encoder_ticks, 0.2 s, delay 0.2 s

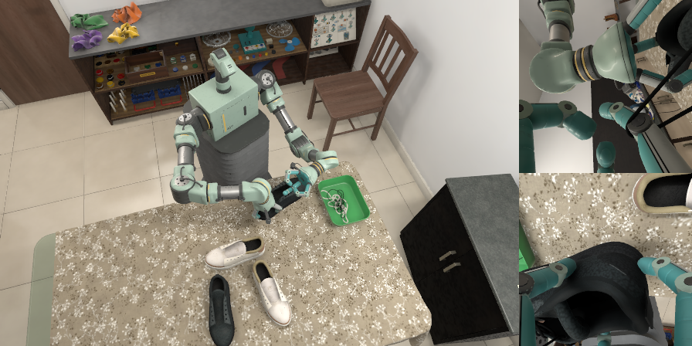R joints 105 38 -101 94 -98 96 -9, 518 -162 245, -5 20 -98, -83 -55 -7, 88, tips 0 -46 146, 42 25 147, -53 29 146. L joints 54 -2 -12 82 117 -93 -1, 568 -100 390, 0 -100 -1, -26 1 -97, 10, tips 0 0 147, 16 -10 109, -17 -9 108. Torso joints 337. Base. Camera 994 -568 1564, -41 32 -85, 64 77 -1
3244,2479,903,3116,928,3139,1946,88,0,-46,146,42,25,147,-53,29,146,2667,2023,1911,2980,3380,986,2041,10,0,0,147,16,-10,109,-17,-9,108,337,0,0,2048

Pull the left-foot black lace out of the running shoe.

3245,2479,903,3116,929,3140,1944,73,-1,-22,140,16,12,141,-18,6,138,2715,2031,1905,2930,3400,977,2057,10,0,-2,146,16,-10,109,-17,-9,108,337,0,0,2048
